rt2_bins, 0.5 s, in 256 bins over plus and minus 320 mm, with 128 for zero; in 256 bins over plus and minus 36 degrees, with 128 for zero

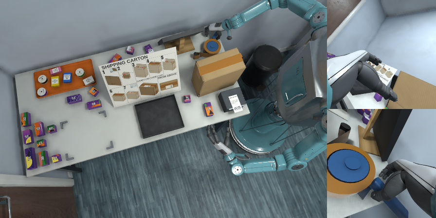R 498 -413 823, 0 0 -100, 94 -34 0, 54, tips 15 13 124, 21 81 125, 4 82 126. L 477 232 973, 11 -99 0, -86 -9 -50, 96, tips 15 12 123, 21 -104 125, 5 -107 125. Base. Camera 731 535 2226, 3 -29 -96, -100 -8 -1

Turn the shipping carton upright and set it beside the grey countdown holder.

0 128 128 150 128 128 128 117 128 128 128 128 128 128 128 128 128 128 128 128 128 128 128 1 128 128 128 128 128 128 128 128 128 128 128 128
